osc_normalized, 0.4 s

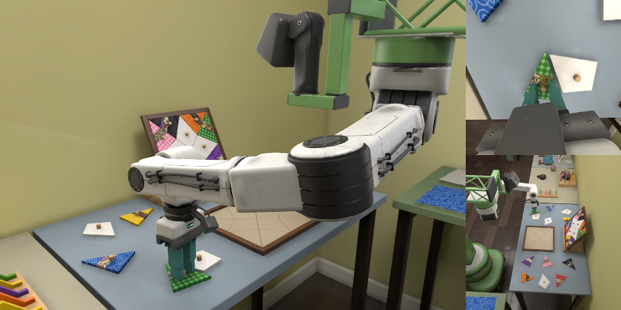R 610 362 862, 0 0 -100, 17 -99 0, 25. Base. Camera 70 769 1290, 67 -69 -26, -72 -70 0

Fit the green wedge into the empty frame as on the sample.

[-0.005, -0.001, 0.002, 0.000, 0.000, 0.000, 1.00, 0.000, 0.000, 0.000]
